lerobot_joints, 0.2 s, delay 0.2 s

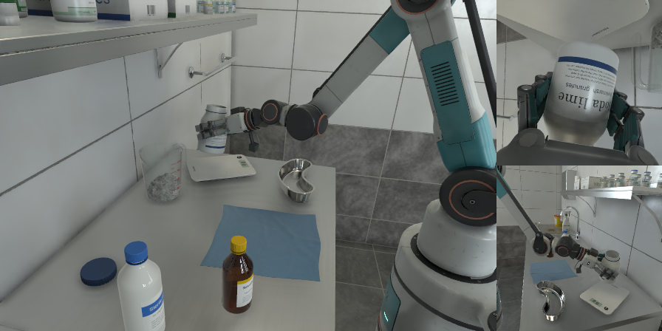R joints 25 27 145 18 25 -6, 719 -283 147, 87 -26 -41, 37 91 21, 87. Torso joints 98. Camera 373 735 532, 19 -89 -43, -97 -22 4
{"j1.pos": 24.9, "j2.pos": 27.4, "j3.pos": 144.8, "j4.pos": 17.8, "j5.pos": 25.2, "j6.pos": -6.5, "grip.pos": 72, "t1.pos": 98.2}

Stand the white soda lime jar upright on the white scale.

{"j1.pos": 23.1, "j2.pos": 33.6, "j3.pos": 151.9, "j4.pos": 0.4, "j5.pos": 24.7, "j6.pos": 0.1, "grip.pos": 68, "t1.pos": 98.2}
